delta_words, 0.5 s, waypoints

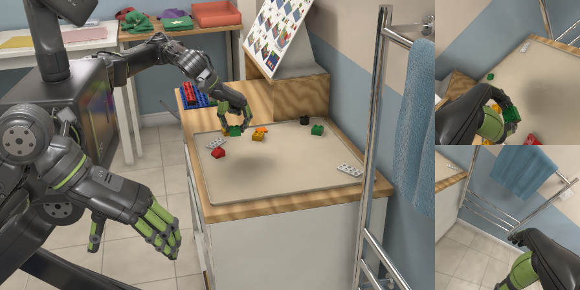R -152 437 534, 0 100 0, 100 0 0, 96, tips 15 -12 123, 21 106 124, 4 106 125, -13 107 122, -28 104 102. L 10 586 1209, -1 100 1, -99 -1 -12, 25, tips 15 -28 124, 24 -68 125, 7 -68 125, -9 -41 57, -21 -40 52. Base. Camera 679, -3 47 88, 100 6 0

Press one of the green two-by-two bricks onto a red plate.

R left 1 up 1 away 1 tipaway 0 L right 20 away 120 cw 1 close 14t505460482i497521493m498521491r500500500l500498498 B500500500
